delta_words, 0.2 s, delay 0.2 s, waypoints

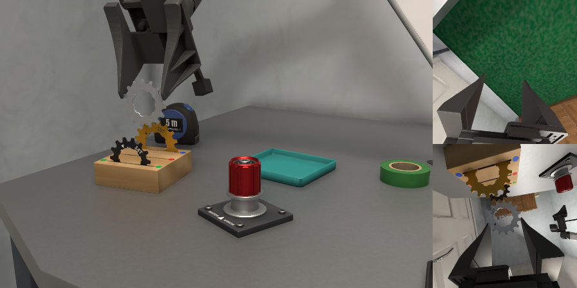R -96 111 674, -33 50 -80, 92 -2 -40, 61. L 121 124 -4, 0 100 -1, 16 -1 -99, 75. Camera 232, 0 26 96, 100 2 0

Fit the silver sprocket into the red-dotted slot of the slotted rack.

R left 2 down 25 away 1 tipaway 1 close 10 L right 0
